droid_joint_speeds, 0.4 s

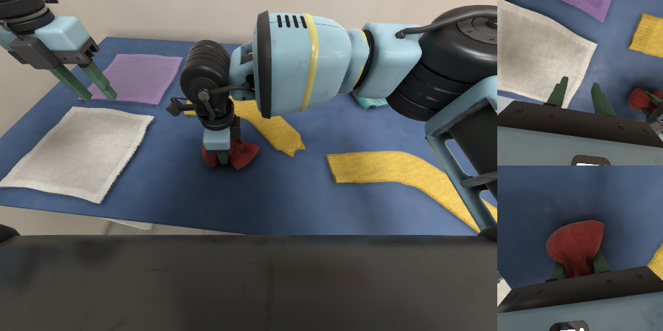R joints 129 4 -96 93 -85 83 -3, 451 63 15, 0 1 -100, 100 3 0, 35. L joints 148 56 -101 100 105 -96 44, 517 321 142, 0 0 -100, 0 -100 0, 44. Torso joints 293. Base. Head 0 61. Camera 214 0 375, 48 0 -88, 0 -100 0

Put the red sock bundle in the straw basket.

[0.01, 0.00, 0.01, -0.01, 0.01, 0.01, -0.01, 0.71, 0.00, 0.00, 0.00, 0.00, 0.00, 0.00, 0.00, 0.60, 0.000, 0.000, 0.000, 0.000, 0.00, 0.00]
